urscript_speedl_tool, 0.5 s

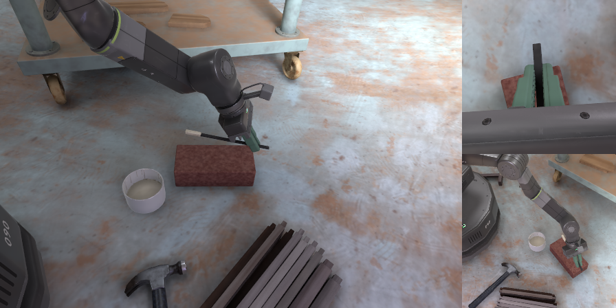R 92 491 502, 49 87 -3, -12 3 -99, 9. Camera 627, 5 73 69, 100 -6 0

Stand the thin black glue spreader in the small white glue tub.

speedl(in_tool([-0.074, 0.132, -0.100, -0.56, 0.01, 0.36]), a=5)
rq_move(240)
